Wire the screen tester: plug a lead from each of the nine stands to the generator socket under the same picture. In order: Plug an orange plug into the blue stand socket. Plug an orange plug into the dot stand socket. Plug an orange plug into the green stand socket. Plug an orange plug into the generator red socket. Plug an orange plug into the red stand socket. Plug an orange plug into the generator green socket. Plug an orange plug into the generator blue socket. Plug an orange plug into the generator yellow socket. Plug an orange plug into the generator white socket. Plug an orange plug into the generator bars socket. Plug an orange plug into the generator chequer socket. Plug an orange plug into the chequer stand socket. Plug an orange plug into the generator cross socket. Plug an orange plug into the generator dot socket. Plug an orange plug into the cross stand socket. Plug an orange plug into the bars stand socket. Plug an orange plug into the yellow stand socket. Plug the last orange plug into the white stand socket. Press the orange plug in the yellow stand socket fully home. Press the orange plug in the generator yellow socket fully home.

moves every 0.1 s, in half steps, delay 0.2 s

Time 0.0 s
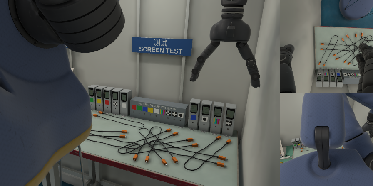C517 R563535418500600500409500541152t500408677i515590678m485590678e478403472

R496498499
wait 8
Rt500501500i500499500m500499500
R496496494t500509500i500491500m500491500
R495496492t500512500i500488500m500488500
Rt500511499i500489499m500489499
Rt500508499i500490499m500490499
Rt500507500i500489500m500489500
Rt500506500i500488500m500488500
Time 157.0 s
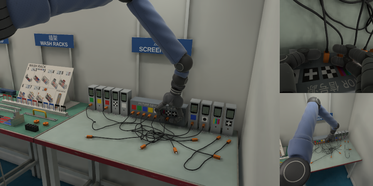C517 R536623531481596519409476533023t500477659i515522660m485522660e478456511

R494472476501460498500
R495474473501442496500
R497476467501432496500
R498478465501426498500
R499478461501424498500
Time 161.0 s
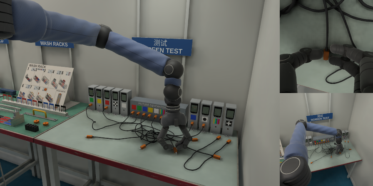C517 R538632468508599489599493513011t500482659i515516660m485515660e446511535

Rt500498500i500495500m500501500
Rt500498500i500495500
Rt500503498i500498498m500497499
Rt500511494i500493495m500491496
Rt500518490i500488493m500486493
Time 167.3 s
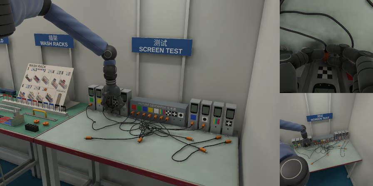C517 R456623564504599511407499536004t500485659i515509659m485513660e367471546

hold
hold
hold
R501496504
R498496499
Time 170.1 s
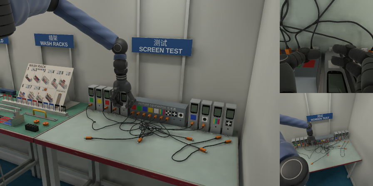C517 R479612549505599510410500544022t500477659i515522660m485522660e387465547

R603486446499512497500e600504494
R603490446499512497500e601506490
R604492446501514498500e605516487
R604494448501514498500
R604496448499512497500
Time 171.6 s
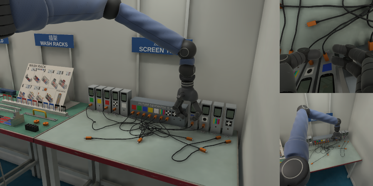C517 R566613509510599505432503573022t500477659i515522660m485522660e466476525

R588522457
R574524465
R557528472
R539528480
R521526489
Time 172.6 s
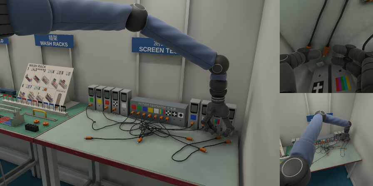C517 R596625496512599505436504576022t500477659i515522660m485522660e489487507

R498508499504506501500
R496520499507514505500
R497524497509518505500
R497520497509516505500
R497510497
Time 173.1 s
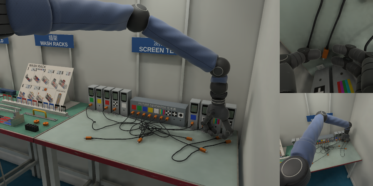C517 R595630497510599508442499582022t500477659i515522660m485522660e492488503

R496502499502502501500
R497498501
hold
R499498497
hold
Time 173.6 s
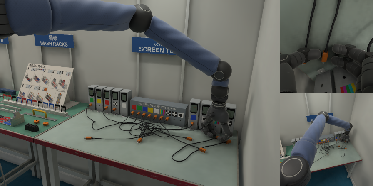C517 R595632497509599509446497584022t500477659i515522660m485522660e494488502

Rt500504500i500496500m500496500
Rt500504500i500495500
Rt500504500i500495500m500496500
Rt500503500i500495500m500496500
Rt500503500i500495500m500496500
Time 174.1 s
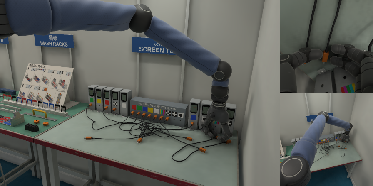C517 R595632497509599509446497584015t500481658i515518660m485518660e494488502

Rt500503500i500495500m500496500
Rt500503500i500495500m500496500
Rt500501500i500495500m500496500
Rt500499500i500495500m500501500
Ri500494499m500501500
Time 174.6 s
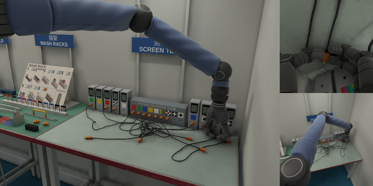C517 R595632497508599510446497584006t500484659i515512661m485514660e494488502

Ri500494499
Ri500494499
Rt500502499i500499499
Rt500509496i500494496m500494497
Rt500516491i500488492m500488494
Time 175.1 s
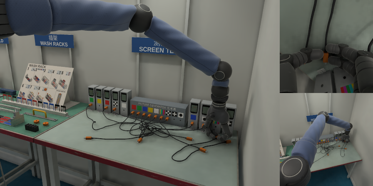C517 R595632497508599510446497584007t500482659i515507661m485515660e494488502

Rt500520487i500484489m500484491
Rt500519488i500483489
Rm500484492
hold
Rt500519487
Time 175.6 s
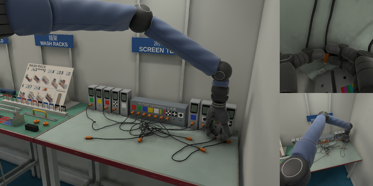C517 R595632497508599510446497584003t500485659i515508661m485513660e494488501

Rm500484491
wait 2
R494482498
R492464499
R481444500502494501500
R464432500503488503500
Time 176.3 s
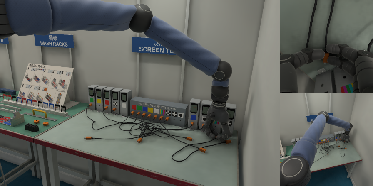C517 R595630497509599510446497584003t500485659i515508661m485513660e493486503

R439428504504480506500e477470522
R416432508505472508500e471474528
R402444511507468511500
R395460515507468511500
R390478522507468511500
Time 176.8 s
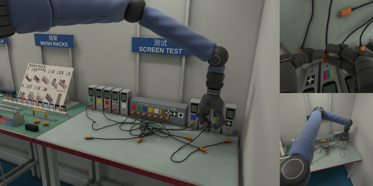C517 R580612498503599515432491573003t500485659i515508661m485513660e483474512

R387490529507468511500
R391506537507468511500e481474510
R400522547507470511500e490478503
R423534553507474511500e490512509
R445544557504480508500
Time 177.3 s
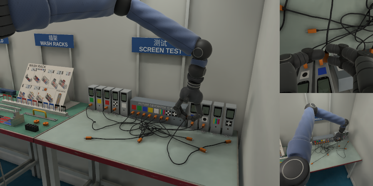C517 R551610507490597520415481549003t500485659i515508661m485513660e472467519

R470546553502488505500
R488540545
R499528532
R503518520
R503508510
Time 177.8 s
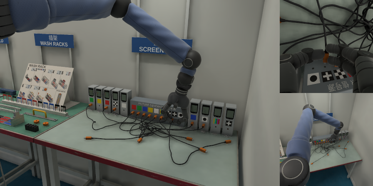C517 R541621521483596521411476538003t500485659i515508661m485513660e470474522

hold
hold
hold
hold
R499494502498498499500
R502492505496496501500
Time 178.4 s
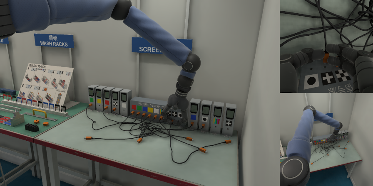C517 R542624523483596521411476538003t500485659i515508661m485513660e470475522

R504492508497496503500
R504494506497496501500
R504496506
R501496509500500500500
R503496510
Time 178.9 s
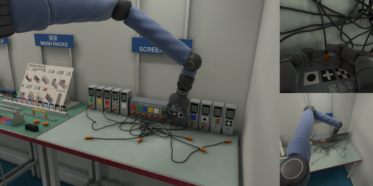C517 R543623525481597518410476536003t500485659i515508661m485513660e470476522

R503496510
R504496512
R503496514
R503496514
R504498512
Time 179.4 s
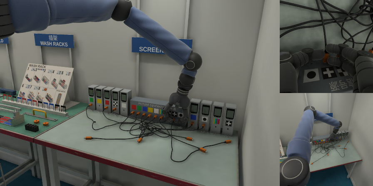C517 R544623527481597517410476536003t500485659i515508661m485513660e471476522

R503496510
hold
hold
R501496504
R498496499
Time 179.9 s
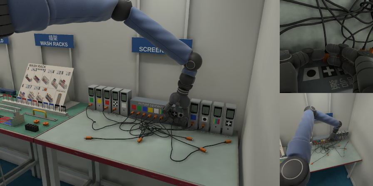C517 R544623528481597517410476536003t500485659i515508661m485514660e471476521

R499496497
R497496497
hold
hold
hold
hold
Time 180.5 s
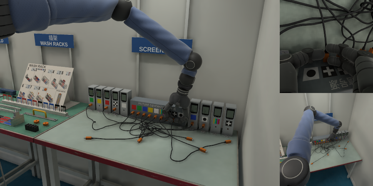C517 R544623528481597518410476536003t500485659i515508661m485513660e471476522

R496496494
hold
hold
R499496497
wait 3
Rt500518488i500484490m500485492
Rt500510493i500493494m500492495
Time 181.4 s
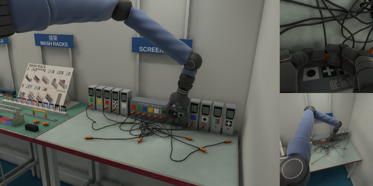C517 R544623527481597518410476536003t500485659i515508661m485513660e471476522

Rt500498498i500507498m500503499
Rt500492500i500514499m500508500
Rt500491501i500514500m500509501
Rt500493501
Rt500498500i500503500m500503500
hold
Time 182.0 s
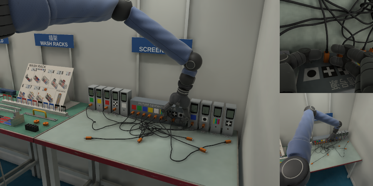C517 R544623527481597518410476536022t500477659i515522660m485521660e471476522

R497492497500502500500m500499500
R496482488500508500500
R495476479499520497500
R498472471497538497500
R502472465495554496500
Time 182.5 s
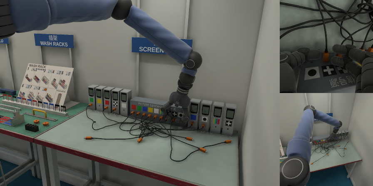C517 R544620525483597518413477543022t500477658i515522660m485521660e470473522

R509476457492564497500
R513482453491570495500
R516486450491572495500
R518492451491572495500
R520498452491572495500
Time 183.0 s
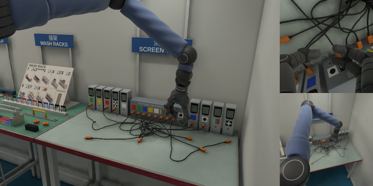C517 R547615514498598518452483586022t500477658i515522660m485521660e467461521

R520502452491574495500
R520506452491574495500
R521510454491570495500
R516514461493564495500
R514518467493556495500
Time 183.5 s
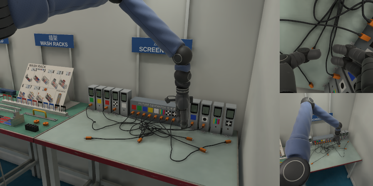C517 R553617501510599508517491598022t500477658i515522660m485521660e468456519

R513522469495540496500
R511526474497522497500
R507528481498510499500
R503522491
R499510496
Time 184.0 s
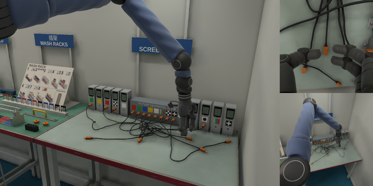C517 R557625494514599500548493588022t500477658i515522660m485521660e472459517

hold
hold
hold
hold
hold
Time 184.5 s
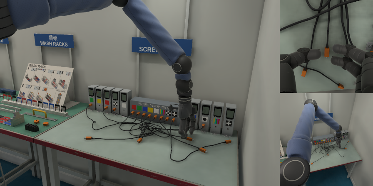C517 R557626494514599500548493588022t500477658i515522660m485521660e473461517

R501498498
hold
R498496499
R498496499
hold
Rt500502500i500498500m500498500
R501506498501498498500t500505500i500495500m500495500
R501516498e508534503
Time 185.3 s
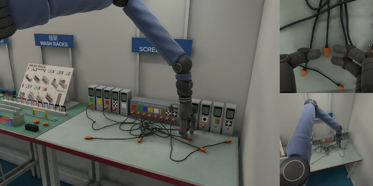C517 R558627494514599500547493588022t500477658i515522660m485521660e473461517

R500522500t500504500i500495500m500495500e510538502
R499520502t500503500i500495500m500495500e511530498
R498514499501498498500t500503500i500495500m500495500e515522493
R499504497t500503500i500495500m500499500e510516495
R497500497t500498500i500495500m500501500e507516498
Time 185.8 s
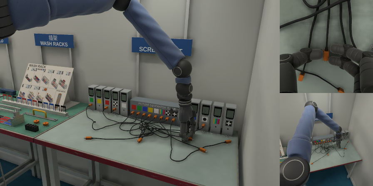C517 R558632494514599500547493588010t500483658i515515660m485515660e474466517

Ri500495500
Ri500494500
hold
Rt500503499i500499499m500499499
Rt500510495i500494496m500493497
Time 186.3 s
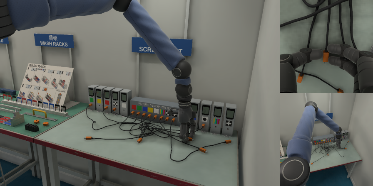C517 R558632495515599501546492588009t500481659i515510660m485515660e474466518

Rt500517491i500488493m500487494
Rt500519489i500485491m500485492
Rm500485492
hold
Ri500485491
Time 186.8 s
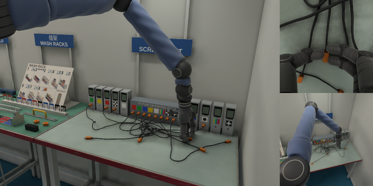C517 R558632494515599501546492588005t500484658i515509659m485514659e474466518

hold
hold
R498486499500498500500
R497472501502494501500
R495464502504480501500t500516490i500486493m500487494
R490462503504460501500t500513492i500489494m500489495
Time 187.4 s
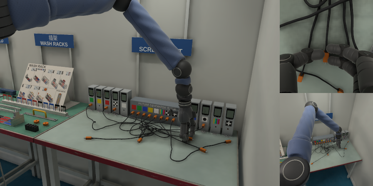C517 R558630495515599501544492589004t500485658i515509659m485514659e473464518

R487462506506442502500t500514492i500488494m500488495
R484460514508432503500t500516490i500486492m500486493
R482462519507428505500t500518488i500485491m500485492
R480466525509426505500t500519488i500484491m500484492
R478474530509426505500
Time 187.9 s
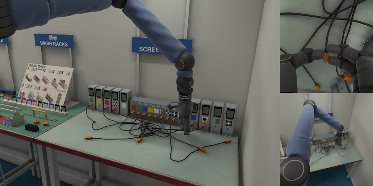C517 R555620498509599513493488599004t500484658i515509660m485513660e471462519

R479482535509426503500
R481492540509426503500
R485500541509426505500
R490506539509430505500
R495510537509438503500
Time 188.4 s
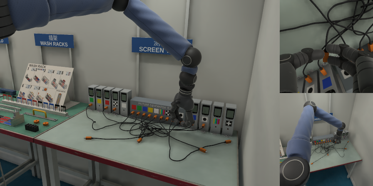C517 R549617509493598521432480570004t500484659i515509660m485513660e473467519

R497516531508452503500
R500518530504466501500
R503518527502482501500
R504516525t500518489i500485492m500486492
R503510514t500515492i500488494m500488494
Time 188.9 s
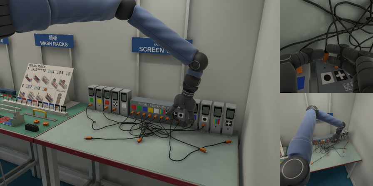C517 R549622518483596520410476537004t500484659i515508660m485513660e476476518

hold
Rt500515491
hold
hold
hold
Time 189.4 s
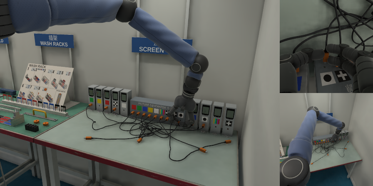C517 R550624520483596521410476537004t500484659i515509661m485513660e477477517

R502496501
R505494504497498501500
R504494506
R504494508497500501500
R504494508
R503496510
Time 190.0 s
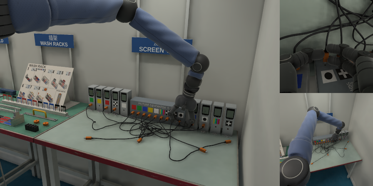C517 R551624522482596519410476537004t500484659i515509661m485513660e477478517

R501496509
R503496510t500516490i500487492m500487493
R504498512t500518489i500485491m500485492
R505498515t500519487i500484490m500484491
R505498515t500520487i500483490m500483491
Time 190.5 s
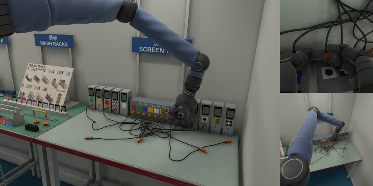C517 R552623524481597518410476537004t500485659i515508660m485514660e478478516

R503498514
R503498510
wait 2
R501498504
R499498497
R498498495
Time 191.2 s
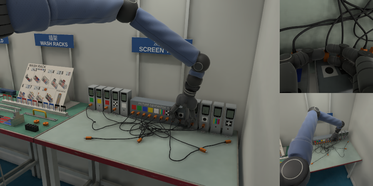C517 R553623525482596519410476537004t500485659i515509660m485514660e478478516

R498496495
R498496495
hold
hold
Rt500518488i500486491m500485492
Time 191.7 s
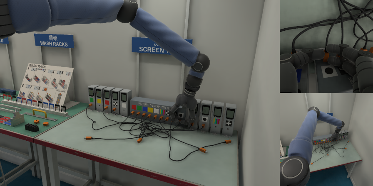C517 R552623525482596519410476537004t500485659i515509660m485514660e478478517

Rt500508494i500496496m500494496
Rt500496499i500508499m500504499
Rt500492501i500513500m500508500
Rt500491501i500513500m500508500
Rt500492501i500508501
Rt500493500i500503500m500502500
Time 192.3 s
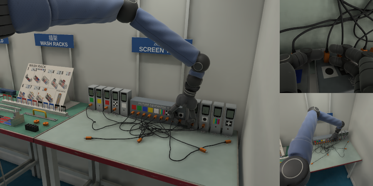C517 R552623524482597519410476537017t500480659i515519660m485520660e478478517

hold
R501490492i500499500m500499500
R502476484500504500500t500495501
R513462471499512497500
R532452454497524497500t500498501
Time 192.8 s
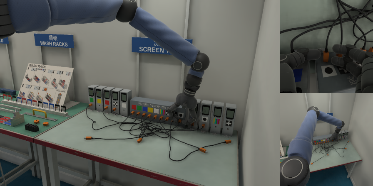C517 R553621523482597519411476538025t500475658i515522660m485522660e477476517

R553454441496536494500t500503500
R576464432494544494500t500504500e538492465
R586476431494546494500
R595490432493546491500
R596500435493546491500t500501500
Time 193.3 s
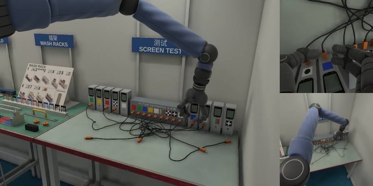C517 R569612508493598518428483567023t500476659i515521660m485522660e483470510

R595508437493548491500
R592518440493546489500
R582528449495540490500
R568534459496528492500
R549538469498514495500
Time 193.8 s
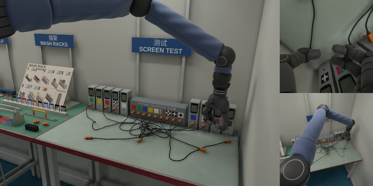C517 R596616492507599512461492592022t500477659i515521660m485522660e496473497

R533538480
R515532488
R504520495
R499506497
hold
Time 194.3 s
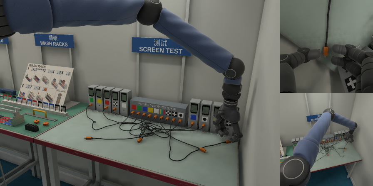C517 R604626487509599510466493594022t500477659i515521660m485522660e503481490

hold
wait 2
R496498499
hold
hold
R496496499
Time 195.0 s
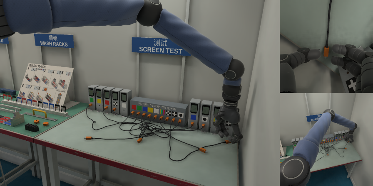C517 R604627487509599510466493594022t500477659i515521660m485522660e503481490

hold
Rt500504500i500496500m500496500
R498508499t500505500i500495500m500495500
R498518499502502501500i500495500m500495500
R498522499t500504500i500495500m500495500
R496518499500502500500t500503500i500495500m500495500
